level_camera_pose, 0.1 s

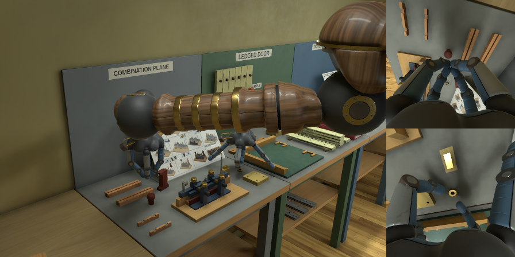R 223 694 1456, -1 100 -4, 30 4 95, 46, tips 0 -33 165, 142 0 161, 0 33 165, -146 0 158. L -168 595 1170, 0 100 0, -99 0 -16, 5, tips 0 13 177, 12 -1 179, -1 -12 178, -12 0 178. Base. Camera 728, 0 33 94, 100 -1 0
R556673614499600496530504595046t500500500i500500500m500500500r500500500 L458649543500600500401500484005t500500500i500500500m500500500r500500500 B500500500

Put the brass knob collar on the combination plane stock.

R556674616500600500530500595042t500502498i503500497m500498498r499500500 L455645546501600500405500469001i496498498m501504498r503499498
